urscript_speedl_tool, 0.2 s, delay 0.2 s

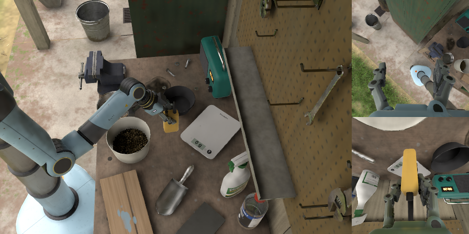R -20 1048 700, 55 83 8, -16 1 99, 34. L -656 619 1148, 32 90 29, 74 -5 -67, 104. Camera 1202, -1 83 55, 100 1 0

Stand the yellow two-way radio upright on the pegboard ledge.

speedl(in_tool([-0.171, -0.048, -0.152, 0.03, 0.03, 0.04]), a=5) # right
rq_move(255) # right
speedl(in_tool([0.000, 0.000, 0.000, 0.00, 0.00, 0.00]), a=5) # left
rq_move(0) # left
